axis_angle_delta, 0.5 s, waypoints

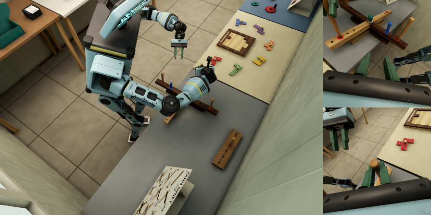R 532 56 165, -13 81 -57, 99 16 0, 14. L 380 162 143, 0 -83 -55, -100 0 0, 34. Base. Camera 382 -891 1240, -7 50 -86, 100 8 -4

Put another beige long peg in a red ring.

right position: 0.0 0.0 -0.4; rotation: 0.00 -0.63 0.78 0.2; gripper: 1.2
left position: 0.0 0.0 0.0; rotation: -0.05 -0.60 0.80 0.3
base: 0.0 0.0 0.0
